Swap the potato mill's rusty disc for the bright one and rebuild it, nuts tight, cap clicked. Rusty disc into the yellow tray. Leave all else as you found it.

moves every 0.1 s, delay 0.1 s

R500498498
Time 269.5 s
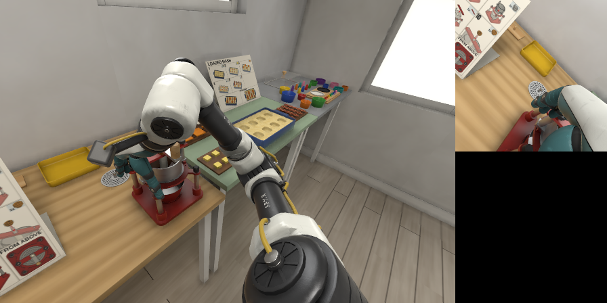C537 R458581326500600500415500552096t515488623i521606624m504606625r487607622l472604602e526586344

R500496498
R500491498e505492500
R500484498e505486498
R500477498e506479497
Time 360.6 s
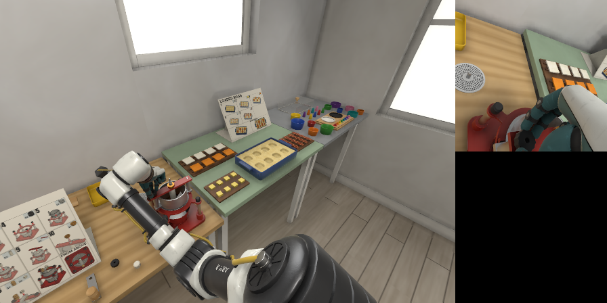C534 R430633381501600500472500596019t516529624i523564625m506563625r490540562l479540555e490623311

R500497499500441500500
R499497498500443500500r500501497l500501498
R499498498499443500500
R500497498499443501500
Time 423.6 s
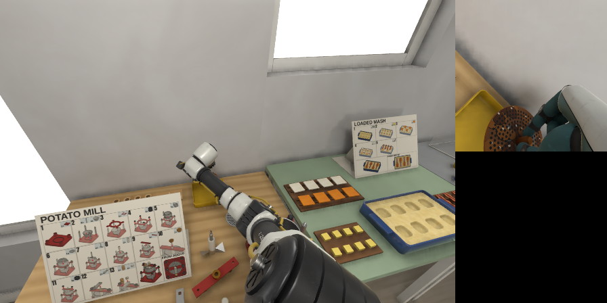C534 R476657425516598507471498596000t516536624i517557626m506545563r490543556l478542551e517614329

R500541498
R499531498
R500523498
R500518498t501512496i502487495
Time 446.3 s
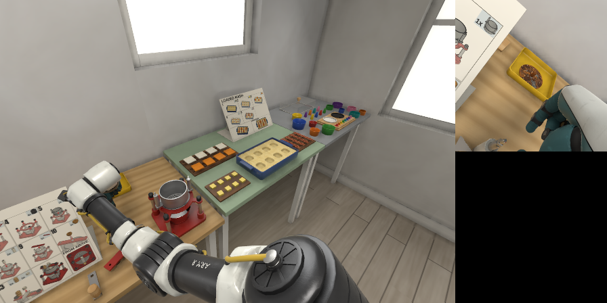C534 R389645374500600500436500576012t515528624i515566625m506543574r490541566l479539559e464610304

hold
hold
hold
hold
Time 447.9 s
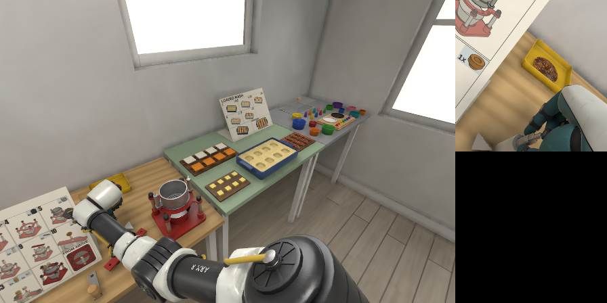C534 R388659373500600500436500576002t515535625i516560626m506543574r490541566l479539559e464611303

Rt500503499i500497499
Rt501508497i501492497m500500498r500500498l500500498
Rt501513495i502487495m500500497r500500497l501500497
Rt501514495i502487495
Rt501514495i502486495m500500497r500500497l501501497
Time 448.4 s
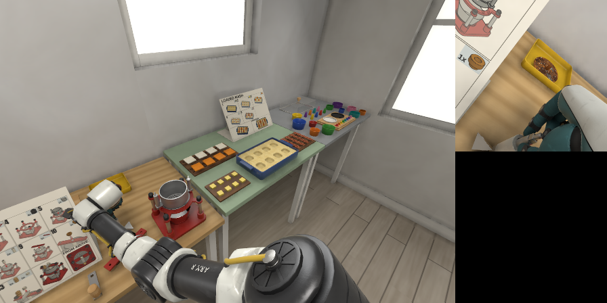C534 R388659373500600500436500576000t515536624i516558625m506544571r490540563l479539557e465611302

R501491499m500500497r500500497
R501479499m500500497l500500498
R500461499m500500497r500501497l500500498
R500444499
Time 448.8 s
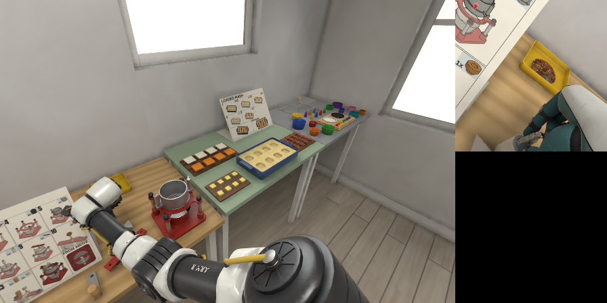C534 R388652373500600500436500576000t515536624i516558625m506544568r490541560l479540554e464611303

R501432499m500500497r500501497l500501498
R503428499
R509428502t502513496m500500497r500501498l500501498
R520432506
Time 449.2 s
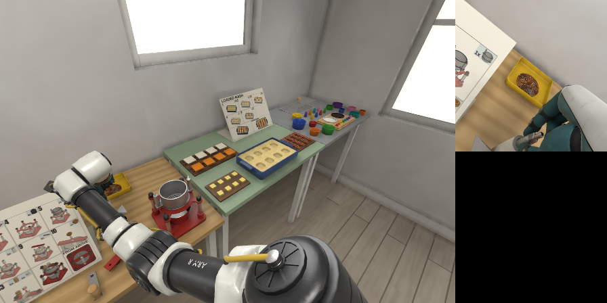C534 R389629374500600500436500576000t515536624i516558625m506544565r490542557l478541552e462607304

R534441511
R547453515m500501498r500501499l500501500
R557466519
R564475522
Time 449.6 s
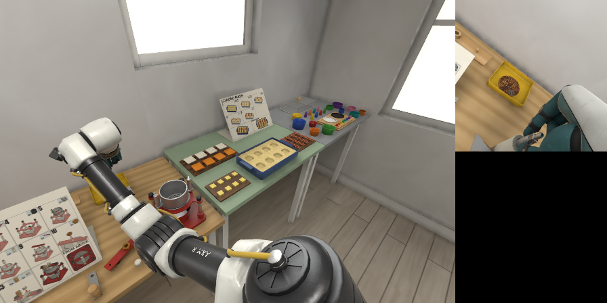C534 R406607380499600500436499577000t515536624i516558625m506545563r490543556l478542551e468604315

R567483523
R567485523
R564492521
R559502519
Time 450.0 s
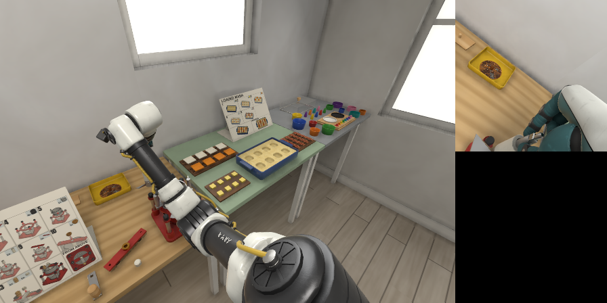C534 R431602389500600500436499576000t515536624i516558625m506545562r490543556l478542551e490607329

R546514514
R526521507
R509518501
R501509499
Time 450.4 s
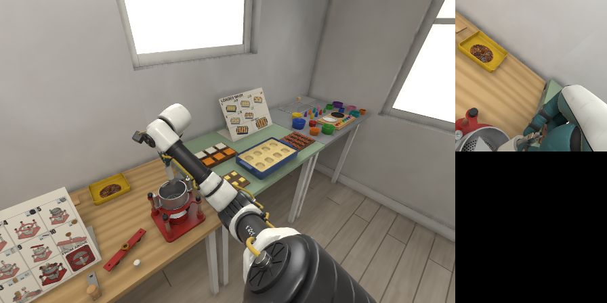C534 R443609393500600500436500576000t515536624i516558625m506545562r490543556l478542551e508608334

R499501499
hold
hold
hold
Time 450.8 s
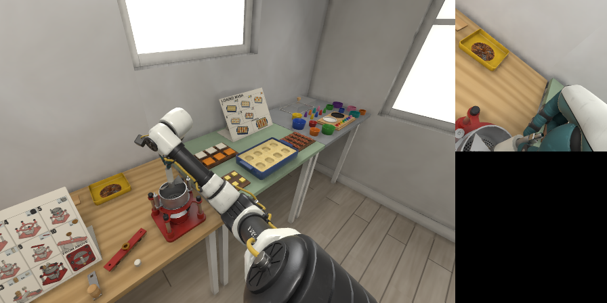C534 R444610393500600500436500576000t515536624i516558625m506545562r490543556l478542551e510608334

hold
R501507498503500500500
R501517497504501500500
R501528497503501499500
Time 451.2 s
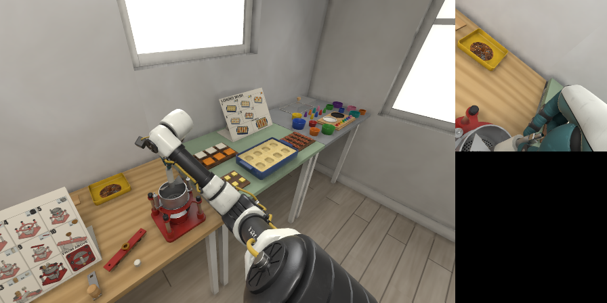C534 R444613393500600503436498577000t515536624i516558625m506545562r490543556l478542551e512610332

R500531498
R500530498501500500500
R500524498
R500512499
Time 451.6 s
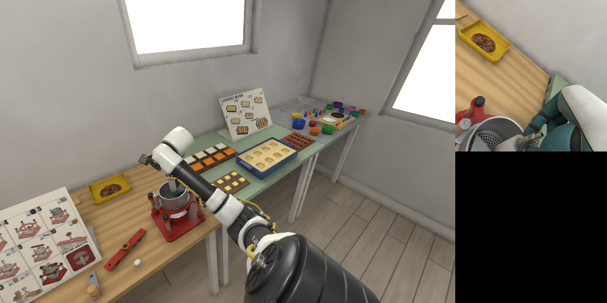C534 R444626393501600504436497577000t515536624i516558625m506545562r490543556l478542551e514615328

hold
hold
hold
R500498498
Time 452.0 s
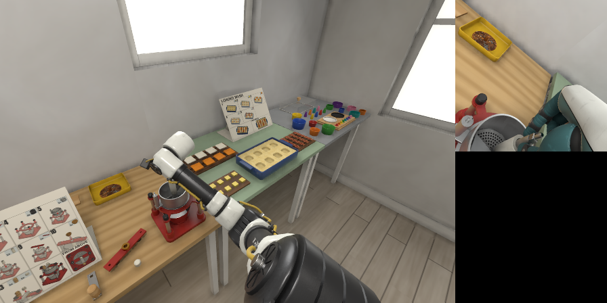C534 R444627393500600504436497577000t515536624i516558625m506545562r490543556l478542551e515616328

hold
hold
R500498498
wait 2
R500499497
